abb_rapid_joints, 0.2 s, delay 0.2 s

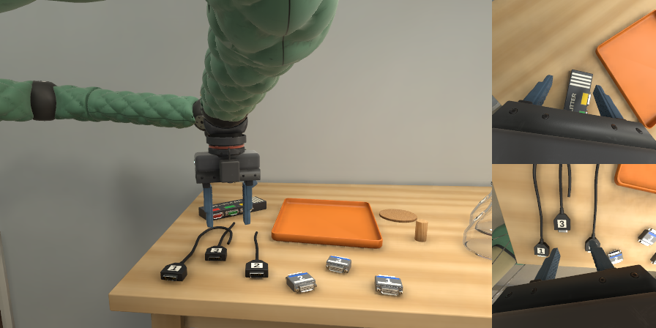R joints 104 35 -109 104 -82 77 -1, 762 -88 92, 0 0 -100, 92 -38 0, 56. L joints 89 39 -94 90 65 -68 56, 970 188 82, 49 -1 -87, -2 -100 0, 78. Torso joints 566. Camera 458 -627 313, 53 83 -19, 84 -54 -1
T_ROB_R: MoveAbsJ [104.3,34.6,-109.2,104.4,-81.8,76.6,-0.6], vmax, fine, tool0;
T_ROB_R: g_MoveTo 56.3;
T_ROB_L: MoveAbsJ [89.3,38.9,-93.5,89.9,65.2,-67.7,55.8], vmax, fine, tool0;
T_ROB_L: g_MoveTo 78.0;
Set_torso [566.3];

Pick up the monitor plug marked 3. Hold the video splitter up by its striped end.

T_ROB_R: MoveAbsJ [103.3,31.2,-110.5,104.3,-82.5,74.5,15.3], vmax, fine, tool0;
T_ROB_L: MoveAbsJ [88.7,36.6,-94.1,88.1,61.7,-65.4,57.8], vmax, fine, tool0;
